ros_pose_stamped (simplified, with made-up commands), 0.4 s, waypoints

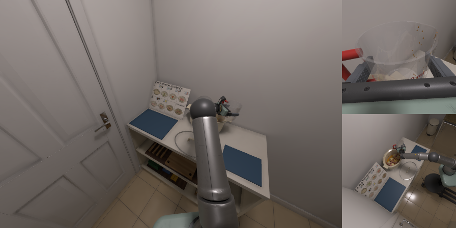R 663 -371 237, 14 -96 -26, -99 -14 0, 100. Base. Head -5 38. Camera 19 142 739, 78 -7 -62, -9 -100 0
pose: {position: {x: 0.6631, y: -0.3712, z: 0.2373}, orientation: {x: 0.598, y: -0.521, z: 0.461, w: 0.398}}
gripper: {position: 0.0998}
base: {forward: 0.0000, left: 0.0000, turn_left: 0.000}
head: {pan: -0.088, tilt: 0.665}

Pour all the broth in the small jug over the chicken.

pose: {position: {x: 0.5946, y: -0.4656, z: 0.2273}, orientation: {x: 0.562, y: -0.559, z: 0.434, w: 0.428}}
gripper: {position: 0.0900}
base: {forward: -0.0003, left: 0.0002, turn_left: 0.000}
head: {pan: -0.086, tilt: 0.662}
